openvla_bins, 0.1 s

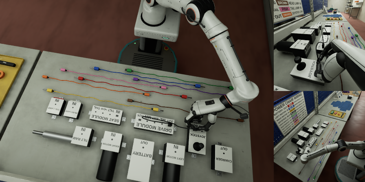R 300 198 871, -17 83 52, -97 -24 7, 4, tips 24 48 154, 26 83 157, 9 64 89, -15 60 80, -31 60 73. Base. Camera 1790, 1 -37 -93

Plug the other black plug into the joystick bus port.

128 129 130 128 128 128 0 128 128 128 128 128 128 128 128 128 128 128 128 128 128 128 128 128 128
